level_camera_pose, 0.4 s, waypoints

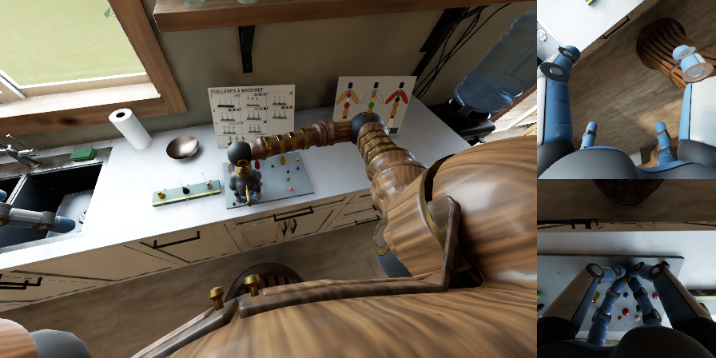R -88 719 378, 0 100 0, -85 0 53, 13, tips 0 -16 179, 17 0 179, 0 16 179, -15 0 180. L -411 266 41, 0 100 0, 90 0 44, 195, tips 0 110 179, 110 0 179, 0 -110 179, -110 0 179. Base. Camera 750, 0 84 54, 100 0 0
R478680344500600500415500553013t500500500i500500500m500500500r500500500 L397566260500600500590500544195t500500500i500500500m500500500r500500500 B500500500

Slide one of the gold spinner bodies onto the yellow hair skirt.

R478679344500600500415500553000t500517491i480500487m500479487r521500487
